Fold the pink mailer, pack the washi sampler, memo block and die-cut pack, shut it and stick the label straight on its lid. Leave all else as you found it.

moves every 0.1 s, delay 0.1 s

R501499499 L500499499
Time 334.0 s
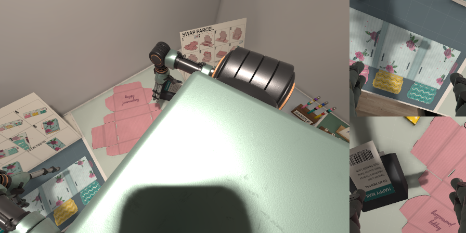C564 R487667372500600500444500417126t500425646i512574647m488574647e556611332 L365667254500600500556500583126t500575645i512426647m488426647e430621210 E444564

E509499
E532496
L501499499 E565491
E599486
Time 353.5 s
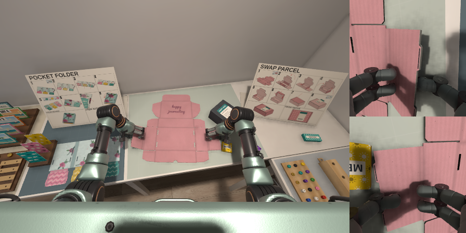C556 R552686337469595501405469503016t500485625i512518628m488518628e569630257 L450686340531595499405531503027t500521628i512477629m488477629e432629261 E500556

R491500500t500508498i500493498m500493498 L509500499t500499501i500504501m500504501
R490500499t500507499i500493499m500493499 L510499499t500498501i500504501m500504501
R490500499t500505500i500495500m500495500 L509499499t500501500i500508500m500508500
R493500499t500505500i500494500m500494500 L508500499i500505500m500505500
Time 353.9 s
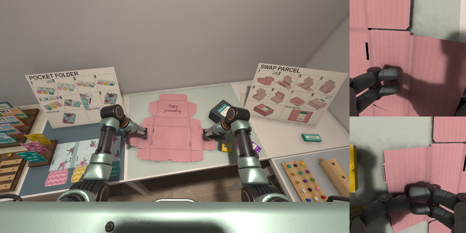C556 R549687337469595501405469503000t500494622i512509625m488509625e565630257 L453687340531595499405531503024t500522630i512480631m488480631e435630261 E500556

R495500500t500506500i500494500m500494500 L506500499i500505500m500505500
R496500500t500491507i500504505m500504505 L504500499t500499500
R496500499t500496507i500502505m500502505 L504500499t500494498i500503498m500503498
R496501499t500498505i500499504m500499504 L504501498t500489495i500506496m500506496
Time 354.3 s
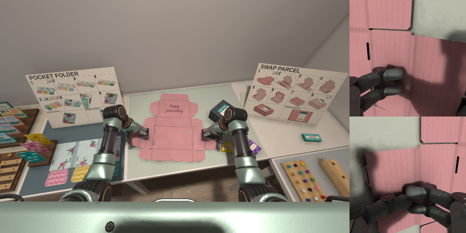C556 R546687338469595501405469503000t500494626i512507628m488507628e563631257 L456687340531595499405531503021t500523630i512486631m488486631e437630261 E500556

R497501499 L504500498t500484492i500510494m500510494
R498500499t500499500i500500501m500500501 Lt500486492i500510494m500510494
Rt500504497i500497498m500497498 Lt500487494i500511496m500511496
Rt500510493i500492495m500492495 Lt500490496i500509498m500509498
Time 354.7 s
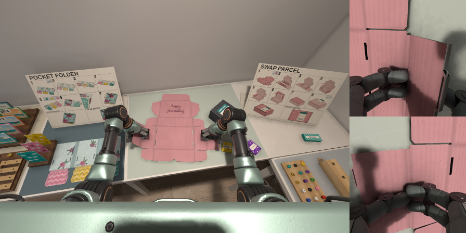C556 R545687337469595501405469503000t500493629i512506631m488506631e562631257 L457687340531595499405531503001t500511624i512493626m488493626e438630261 E500556

Rt500515490i500488492m500488492
Rt500514490i500488492m500488492 Lt500489495i500511496m500511496
Rt500509494i500492495m500492495 L500500500t500488494i500512494m500512494
R499500499t500504498i500496498m500496498 L501500500t500487493
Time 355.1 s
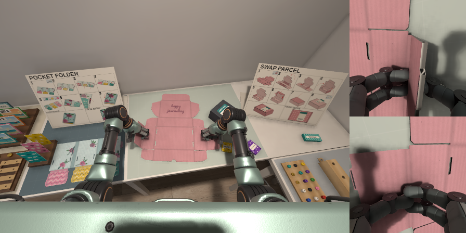C556 R545687337469595501405469503000t500499625i512503628m488503628e562631257 L457687340531595499405531503000t500510626i512495628m488495628e438630261 E500556

R497499499t500500501i500499500m500499500 L503499499
R494496499500500501500t500497502i500502501m500502501 L506496499
R493492499t500497502i500502501m500502501 L507492499
R494487499500500501500 L506486499500500499500
